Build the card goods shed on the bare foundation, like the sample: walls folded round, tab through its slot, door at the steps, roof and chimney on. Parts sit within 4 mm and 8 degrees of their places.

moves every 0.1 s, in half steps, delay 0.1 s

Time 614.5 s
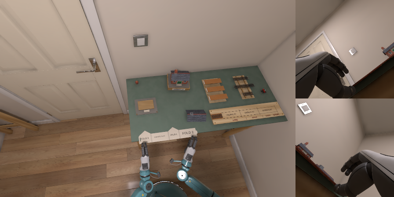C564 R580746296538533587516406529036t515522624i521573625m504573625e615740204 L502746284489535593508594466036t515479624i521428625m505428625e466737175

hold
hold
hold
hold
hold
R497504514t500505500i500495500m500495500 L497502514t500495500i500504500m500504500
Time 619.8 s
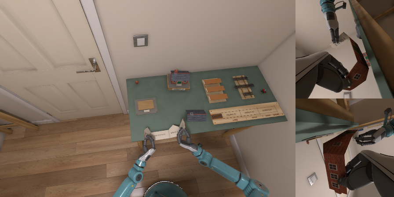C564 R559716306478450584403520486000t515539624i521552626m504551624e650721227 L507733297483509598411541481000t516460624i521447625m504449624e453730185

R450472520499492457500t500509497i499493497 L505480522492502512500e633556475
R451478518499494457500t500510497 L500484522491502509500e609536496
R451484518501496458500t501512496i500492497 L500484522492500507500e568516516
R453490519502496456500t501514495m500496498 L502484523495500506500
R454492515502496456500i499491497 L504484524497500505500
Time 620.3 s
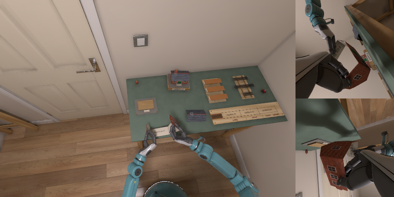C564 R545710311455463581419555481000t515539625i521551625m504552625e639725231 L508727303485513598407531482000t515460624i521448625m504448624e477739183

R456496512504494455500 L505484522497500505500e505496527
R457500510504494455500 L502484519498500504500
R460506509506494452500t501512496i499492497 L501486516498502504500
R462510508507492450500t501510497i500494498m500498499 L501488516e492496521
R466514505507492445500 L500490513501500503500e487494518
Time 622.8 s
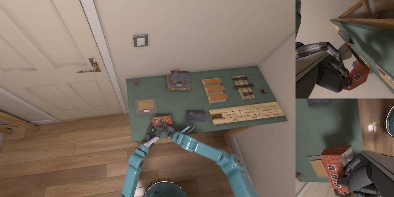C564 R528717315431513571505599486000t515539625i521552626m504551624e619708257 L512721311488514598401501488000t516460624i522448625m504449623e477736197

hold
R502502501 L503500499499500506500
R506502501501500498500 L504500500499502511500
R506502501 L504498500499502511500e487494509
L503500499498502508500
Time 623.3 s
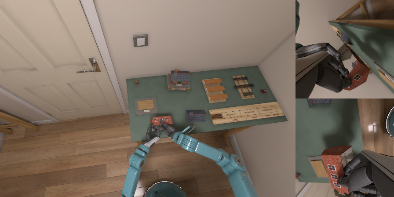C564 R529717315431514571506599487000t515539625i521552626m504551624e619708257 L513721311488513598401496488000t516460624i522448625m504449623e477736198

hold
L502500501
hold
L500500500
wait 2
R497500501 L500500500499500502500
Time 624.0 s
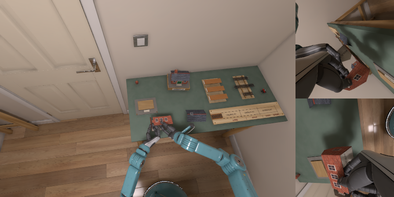C564 R529717315431514571506599487000t515539625i521552626m504551624e619708257 L513721311488514598401494489000t516460624i522448625m504449623e475736199

R496502500 L502500501500500504500
L504500500499502506500
R496500498 L504500500498502508500
R494498499 L504500500499502511500
R493498501 L504500500500502509500t500490496i498509496
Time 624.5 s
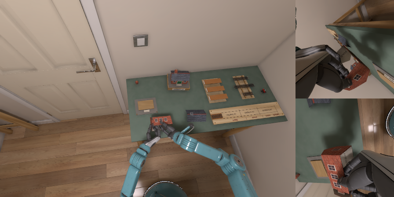C564 R528718315431514571506599487000t515539625i521552626m504551624e619708257 L514721311488514598401488490000t516460624i522448625m504449623e475735200

R493500501 L504500500499502506500
R494500499 L502500501498502504500
hold
Ri499490496 L501500498499500502500
Rt499512496 Li500507497
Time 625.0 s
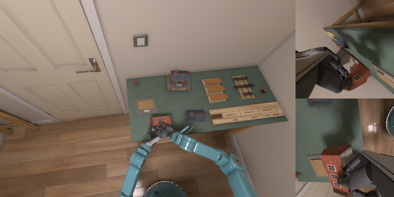C564 R527717315431514571506599487000t515539625i521552626m504551624e617707257 L514721311489514598402484491000t515461624i521449625m504449623e474735201

Rt500513495i499489495m501498499
Rt500511496i499492496
R500500500t500503499i500497499m500499500
R501500498t500499500i500501500m499501500
R504500497t500498500i500501500m499502500
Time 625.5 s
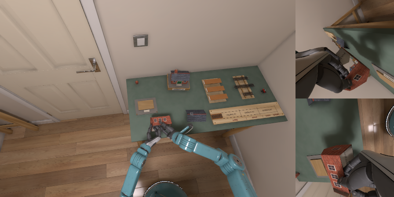C564 R527717315431514571506599487000t515539625i521553626m504551624e618707257 L514721311489514598402484491000t515461624i521448625m504449623e475735201

R505498494t500498500i500502500m500502500
R519496480t500498500i500502500m500503500
R532494467t500495500i500507500m500506500
R540492460t500492500i500511500m500510501
R539492461i500509500m500509501
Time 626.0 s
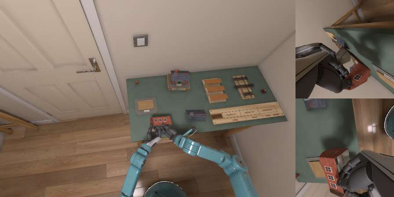C564 R532716309431514571506599487007t515534625i521557626m504556624e622709256 L514721311489514598402484491000t515461624i521448625m504449623e475735201

R524494474t500496500
hold
R500500500m500501500 Lt500489497m501504498
hold
hold
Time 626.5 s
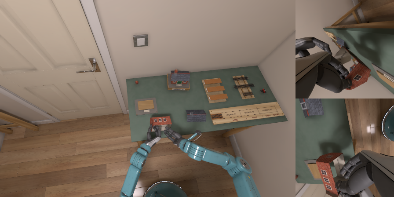C564 R536716305431514571506599487020t515529625i521565626m504564625e627709254 L514721311489514598402483491000t515461624i521448625m504449623e475735201

hold
hold
R502500501
hold
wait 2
R506498492t500496499i500504499m500505500 L504486502505504485500e483496498
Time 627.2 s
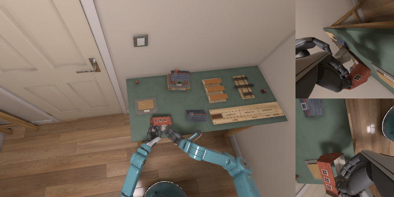C564 R536715305431514571506599487020t515529625i521565626m504564625e627709254 L514721311489514598402483491000t515461624i521448625m505449624e475735201

R515498483t500490499i500510499m500511500 L508474502514510467500
R520496479t500485500i500515500m501515500 L509460500520512452500
R519496480499500502500t500482500i500518500m501517500 L509454500520512443500
R518498482498500504500t500481500i500518500m500518500 L503456499516510445500e437474509
R515502483500500504500t500481500i500518500m500519500 L495466502512504454500e456480507
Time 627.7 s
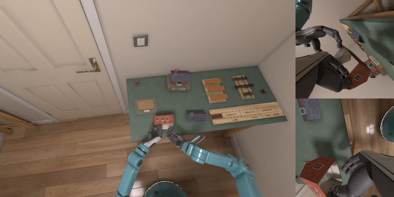C564 R540715301431514571506599487048t515516624i521579626m504578625e631710252 L517713311500504600401515499000t515461624i521448625m505449624e468733200

R515504483500500504500t500483500i500515500m500519500 L494472504509502460500e515508496
R519502480501502507500t501485499i500515499m500517500 L496466503507502454500e581534485
R523504476499502511500t500489499 L492456503507500441500t501489496
R522508473500502513500i500506499 L483452503505496431500
R520514474500500518500 L478458505500492428500
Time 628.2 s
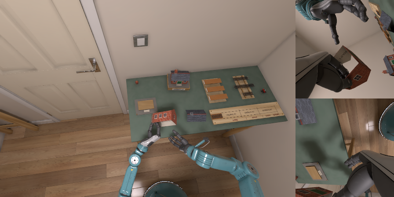C564 R544715296431510572500599486096t515491624i521604625m504605626e638712247 L515704312502496600417556504000t515461624i521448625m505449624e476736199

R517518479500502522500e544516457 L474464507493490429500e583506495
R513522482500502527500 L473468509486490430500e555500498
R511524483500502527500 L474476512480490432500e542498501
R508524484500502527500 L476482513474490436500
R507524486500502527500 L478490513466490438500e506496514
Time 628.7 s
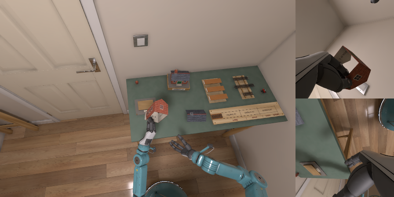C564 R548720291432496573479597486096t515488623i521605625m504606625e648717236 L508695314493507600467594491000t515461624i521448625m505449624e496738197

R505524489499502529500 L480494513461492438500e470494525
R504522493500502527500 L483502512457494443500e437488538
R499518497500502527500e499526453 L487508509453498447500e419478551
R495512502499502524500e485532454 L492514507448504452500e415468558
R488508510499502524500e476532463 L500518504444508454500e417456564
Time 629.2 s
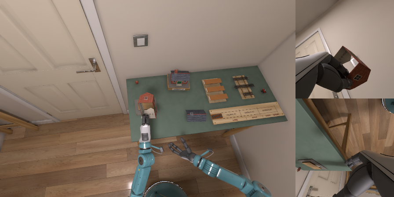C564 R550724288436479574456589487096t515488623i521604625m504606625e651722223 L504696317501544590519588457000t515461624i521448625m505449624e486735205

R483502516500502522500e471526477 L506520501443512458500e429450561
R481500520499502520500e470522489 L511522496441518462500t502489496m500505497e454454556
R480494521499502515500e470518498 L515522492439524465500
R478490527499500511500e468514511 L520522487440530468500
R474484530501500507500e467508522 L524518483443536471500
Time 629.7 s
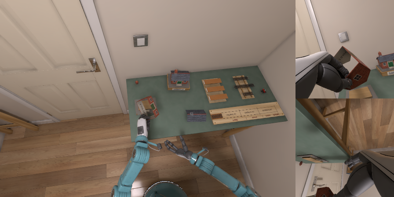C564 R546725292443469576440579487096t515488623i521604625m504606625e644729218 L507702316533576555535544417000t516461624i521448625m505449623e472724220

R473484531500500504500 L527516478446540473500
R474484530500500504500 L527512473450544475500e477454538
R478484527500500504500 L525512472453548477500e476454535
R479486525500502504500 L520508474459544479500e489460530
R480486526500502504500 L516504477470536485500
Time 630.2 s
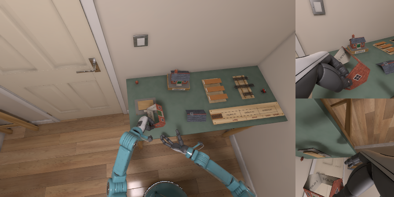C564 R539720300444465575436575487096t515488623i521604625m504606625e637730224 L515707308561579499505494400000t516461624i521448625m505449623e467713230

R478482527500500504500 L513502484480524490500
R469478531
R464476531
R468476529 L500500500500500500500
R477482520
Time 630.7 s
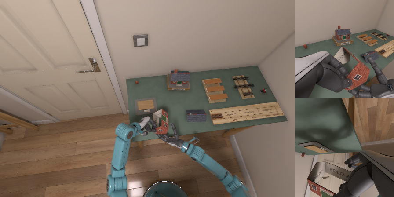C564 R532715308446464576433574488096t515488623i521604625m504606625e628729231 L517707303565572475486479403000t516461624i521448625m505449623e468709234

L500500500
R496498503
hold
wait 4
Lt501489496i499506497
hold
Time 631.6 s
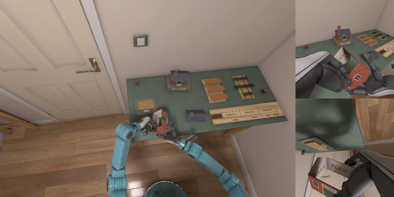C564 R529713311446464576434574488096t515488623i521604625m504606625e625728234 L517707303565572475486479403000t516461624i521448625m505449623e468709234

hold
hold
hold
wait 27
Lt500490497i499507498
hold
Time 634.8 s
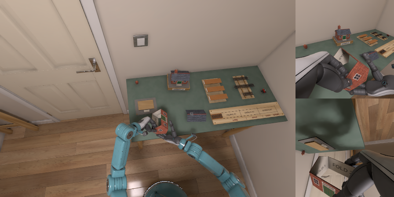C564 R529713311446464576434574488096t515488623i521604625m504606625e625728234 L517707303565572475486479403000t516460624i521447625m505449623e468709234

hold
hold
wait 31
Lt499490496
hold
hold
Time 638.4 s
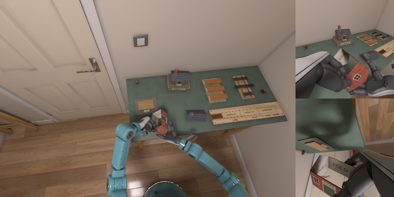C564 R529713311446464576434574488096t515488623i521604625m504606625e625728234 L517707303565572475486479403000t515460624i521447625m505449623e468709234

hold
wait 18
R497502501496498504500t500510502i500494501m500494500
R495506502491494509500t500516502i500489501m500489500
R495506502488492510500t500516501i500489500m500488500
R495504502491494509500t500510500i500505499m500488500
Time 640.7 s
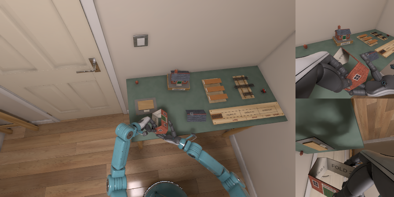C564 R529714311445464576432571484090t515495625i521599626m504601625e625728235 L517707303565572475486479403000t515461624i520448625m505449623e468709234

R496502503495496506500t500502500m500495500
Rt500498500m500495500
Rt500505500i500494500m500501500
Rt500510500i500491501m500499500
R500500500t501514500i500490501m500498500
